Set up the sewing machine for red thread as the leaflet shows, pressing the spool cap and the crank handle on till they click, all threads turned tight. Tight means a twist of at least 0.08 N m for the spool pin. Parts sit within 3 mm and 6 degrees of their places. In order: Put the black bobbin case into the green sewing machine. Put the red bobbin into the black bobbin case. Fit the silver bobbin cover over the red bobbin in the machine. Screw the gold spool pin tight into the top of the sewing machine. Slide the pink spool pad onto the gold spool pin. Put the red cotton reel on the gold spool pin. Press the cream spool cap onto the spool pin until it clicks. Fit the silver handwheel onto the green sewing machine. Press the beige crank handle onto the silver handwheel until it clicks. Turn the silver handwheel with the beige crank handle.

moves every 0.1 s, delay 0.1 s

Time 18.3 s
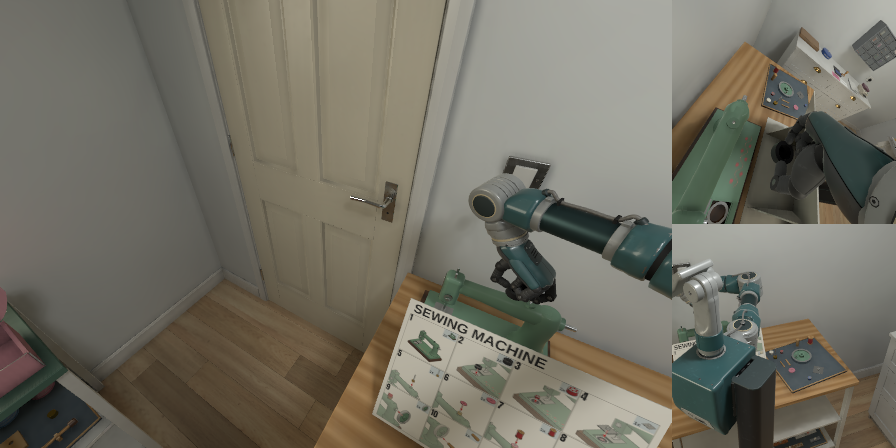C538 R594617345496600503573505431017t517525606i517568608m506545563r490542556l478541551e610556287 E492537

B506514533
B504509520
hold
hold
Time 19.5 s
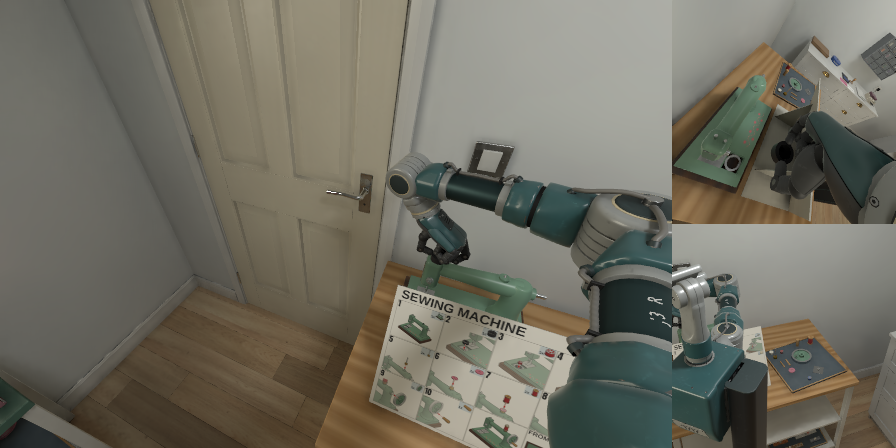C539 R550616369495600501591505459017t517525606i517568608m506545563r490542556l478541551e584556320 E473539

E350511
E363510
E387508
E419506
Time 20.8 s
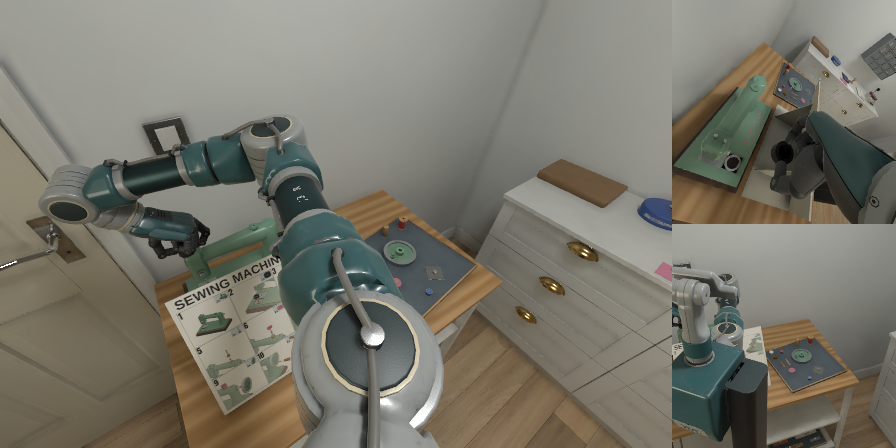C543 R420615353496600497588505548017t517525606i517568608m506545563r490542556l478541551e480554350 E420543

R499535501
R499545502
R499551502
R499552501e488517494
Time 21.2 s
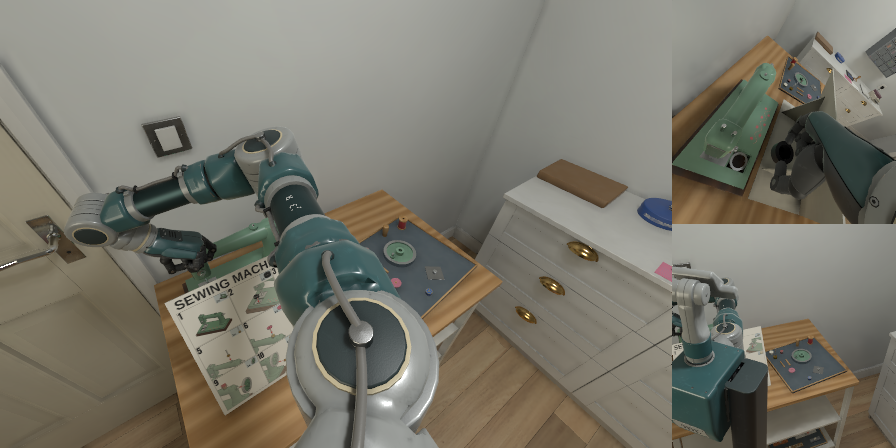C543 R420629353496600497588504547017t517525606i517568608m506545563r490542556l478541551e477559349 E420543

R500545500e489515494
R501536499e489513494
R501523499
R501512499
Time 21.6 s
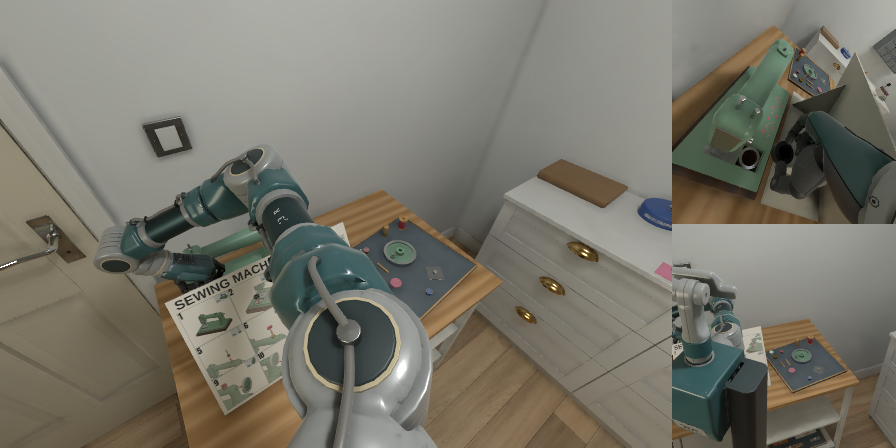C543 R419649354497600497588504547017t517525606i517568608m506545563r490542556l478541551e473566346 E420543

R501504499
hold
hold
hold
R501499499
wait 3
Re496496499
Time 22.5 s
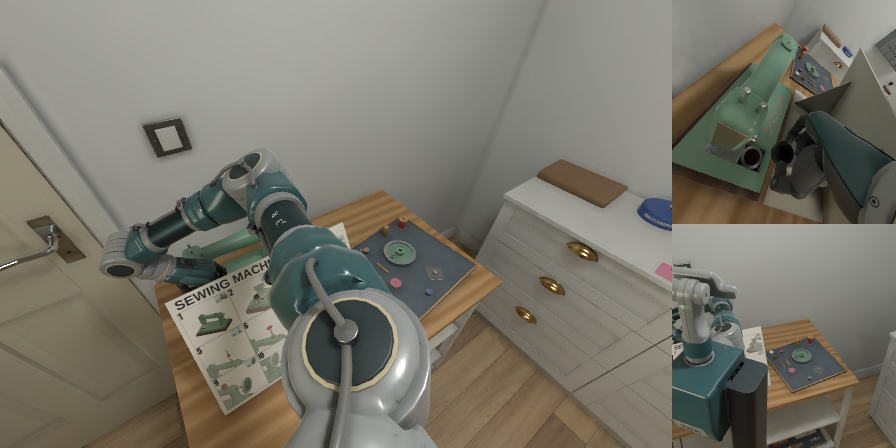C543 R419653354496600497588505548017t517525606i517568608m506545563r490542556l478541551e472567346 E420543

hold
hold
hold
hold
Re494492498
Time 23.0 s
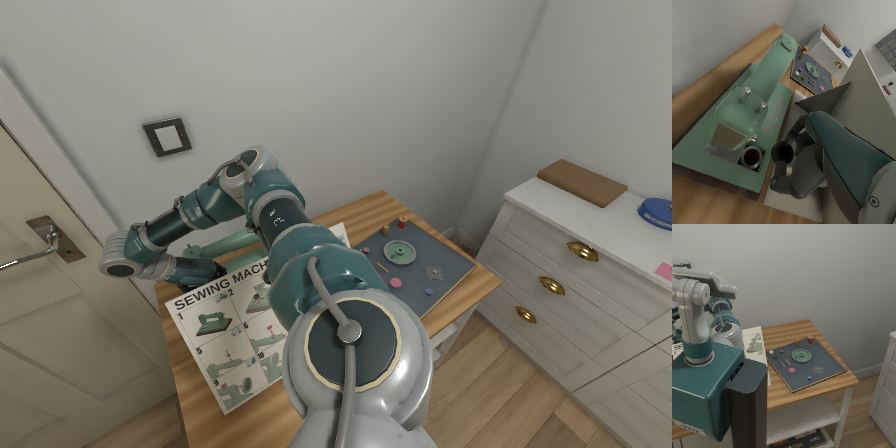C543 R419653354496600497588505548017t517525606i517568608m506545563r490542556l478541551e471566346 E420543

Re490487497
Re491487497
Re490486496
Re489484495
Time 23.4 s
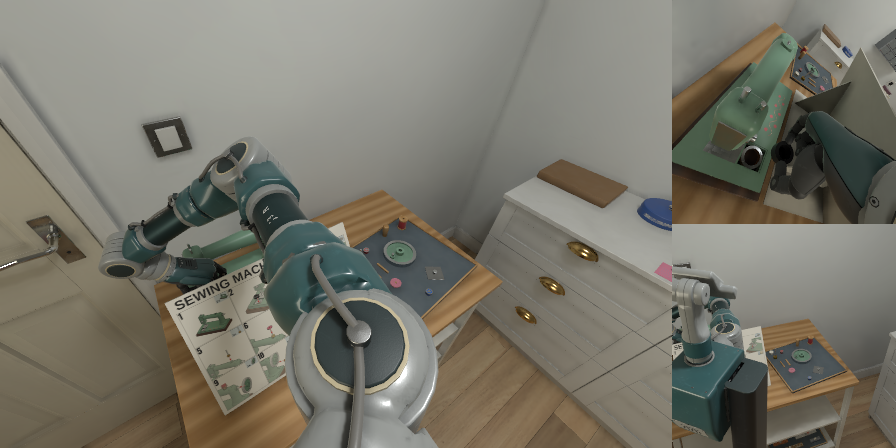C543 R419653354496600497588505548017t517525606i517568608m506545563r490542556l478541551e469561345 E420543

Re489486495
hold
hold
R502499499
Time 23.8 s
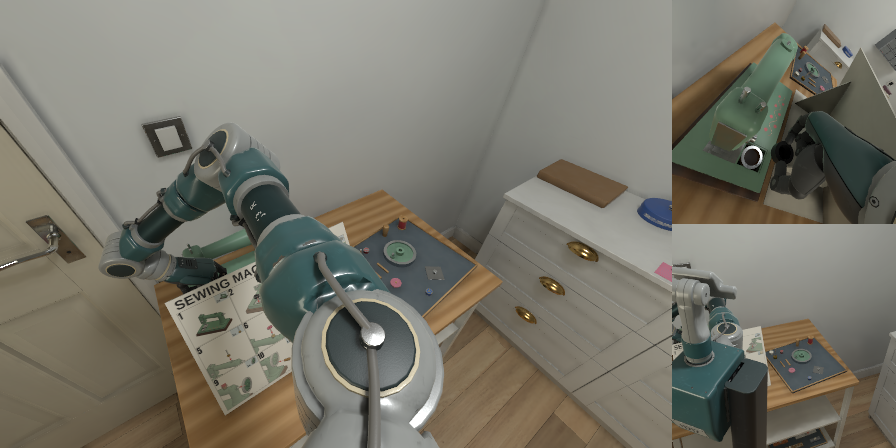C543 R419652354496600497588505548017t517525606i517568608m506545563r490542556l478541551e466556343 E420543

hold
hold
R501501499
R500507500
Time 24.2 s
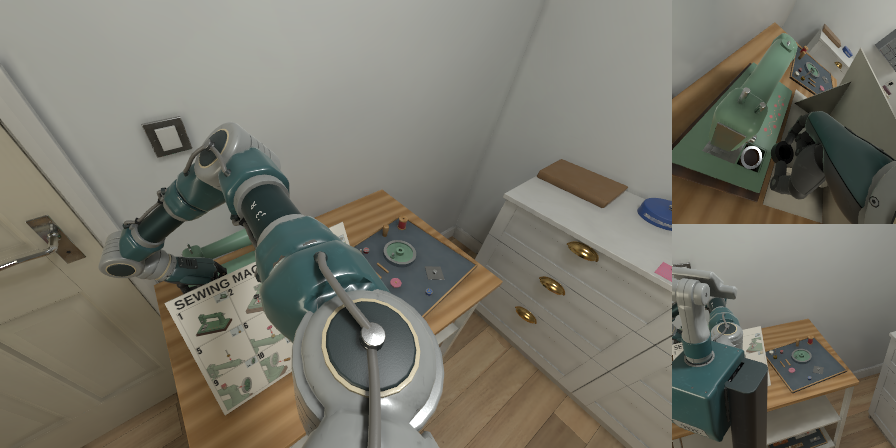C543 R419652354496600497588505548017t517525606i517568608m506545563r490542556l478541551e466556343 E420543

R498515502e496516497
R497525504e496527496
R498533506
R498532504
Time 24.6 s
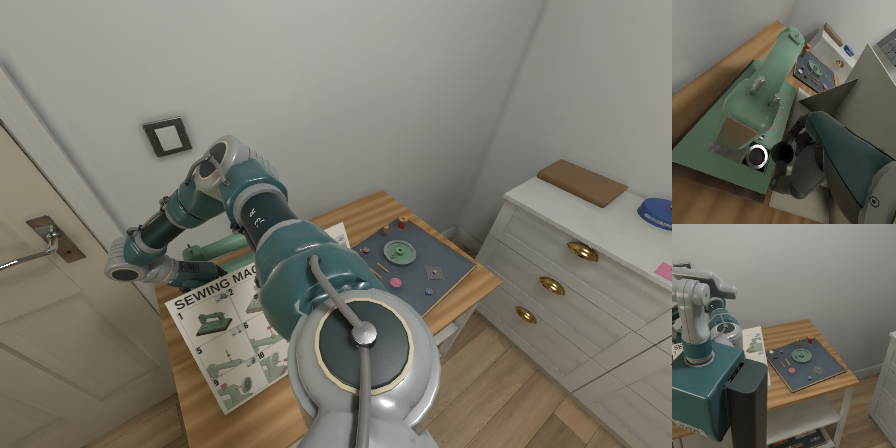C543 R418659356496600497588505548017t517525606i517568608m506545563r490542556l478541551e464562342 E420543

R498526502
R499517501
R500509501
hold
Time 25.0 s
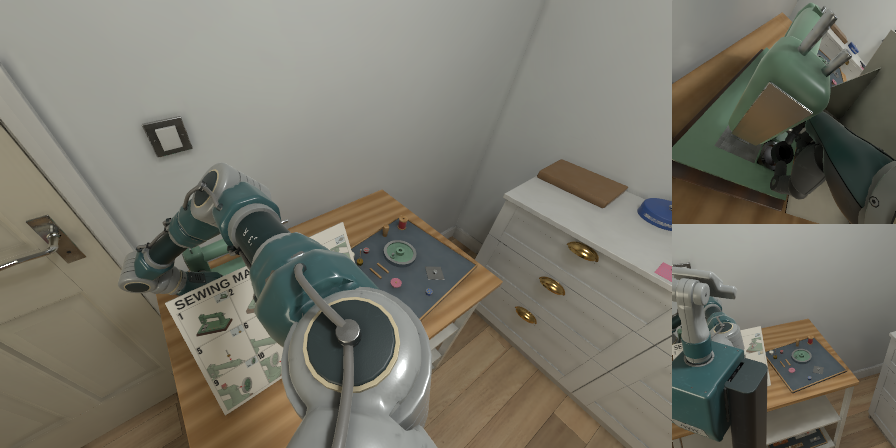C543 R417671357496600497588504548017t517525606i517568608m506545563r490542556l478541551e461570339 E420543

hold
hold
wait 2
R501500499502500500500
R500503499504500500500
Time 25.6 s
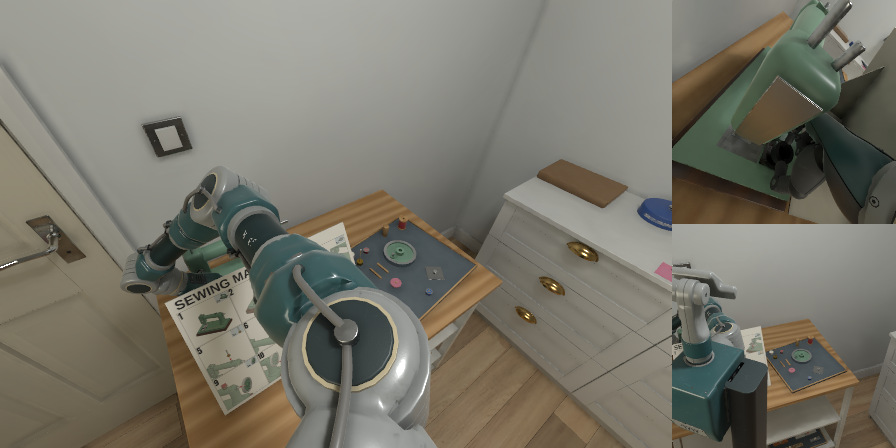C543 R417672358496600498588505548017t517525606i517568608m506545563r490542556l478541551e460571338 E420543

R499504498504500500500i501493499r500501500
R499504499503500499500e497510495
R501503499e502511498
Re501507499
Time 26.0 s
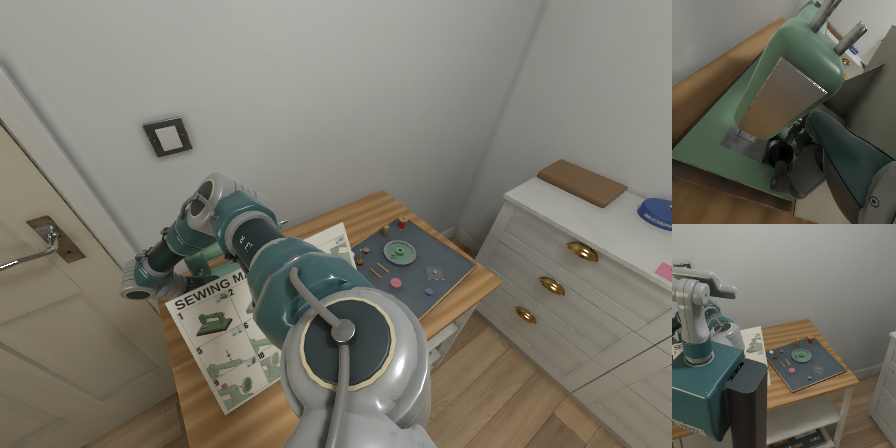C543 R417674358497600502588501548017t517525606i517568609m506545563r490543556l478541551e459573337 E420543

R502500499
R500500499
R500500499
hold
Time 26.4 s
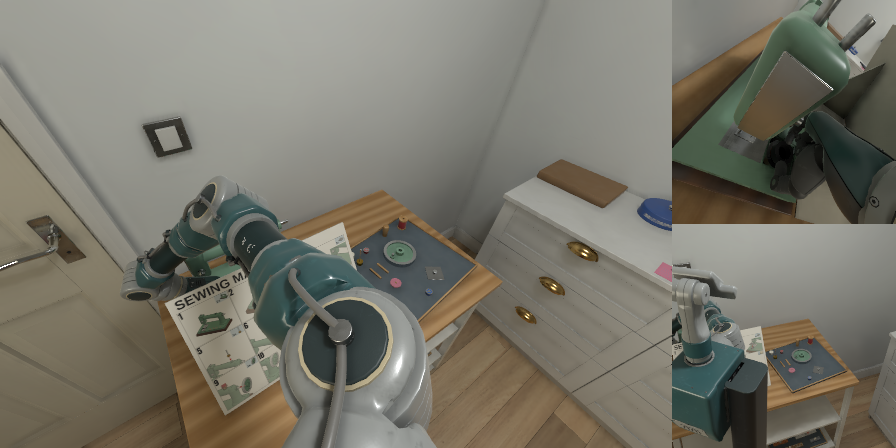C543 R417674358497600502588501548017t517525606i517568609m506545563r490543556l478541551e459574337 E420543

R500499498
hold
R501500498
hold
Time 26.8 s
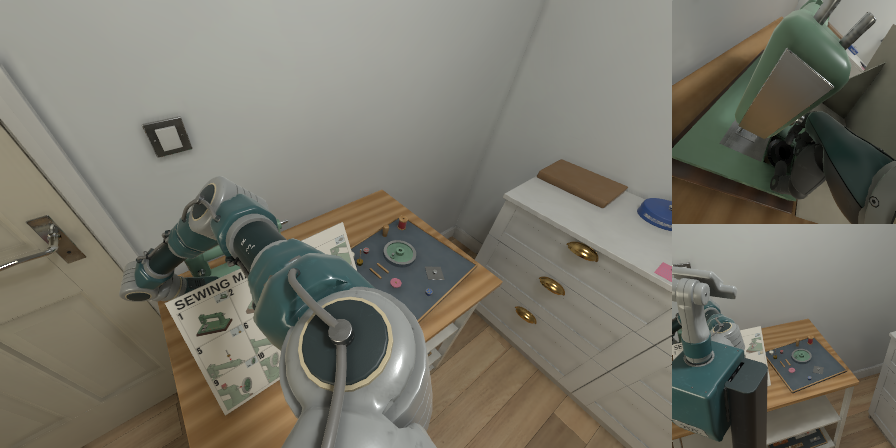C543 R416674358497600502588501548017t517525606i517568609m506545563r490543556l478541551e459574337 E420543

R502500499
hold
hold
R501499500
hold
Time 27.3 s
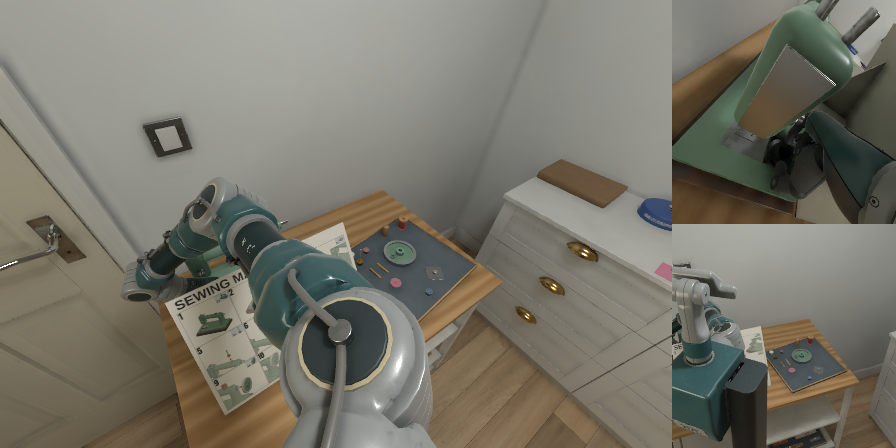C543 R417675358497600502588501548017t517525606i517568609m506545563r490543556l478541551e459575337 E420543

R500500499
hold
hold
R501500498
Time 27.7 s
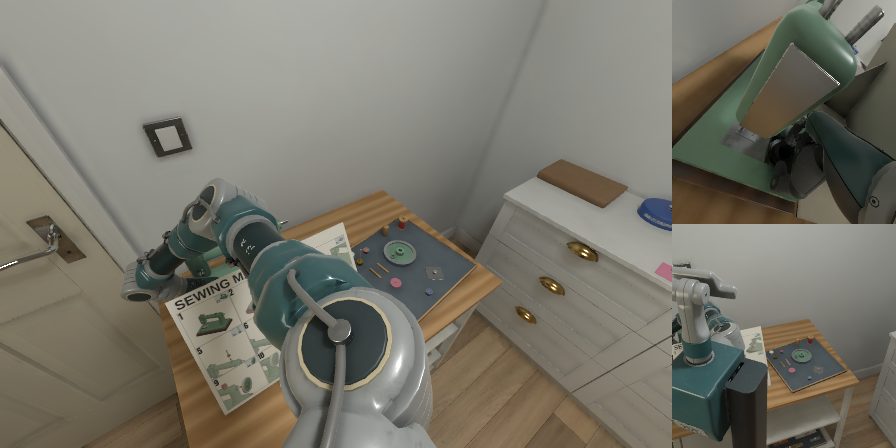C543 R416675358497600502588501548017t517525606i517568609m506545563r490543556l478541551e459575336 E420543

hold
R502500499
R502501499
hold
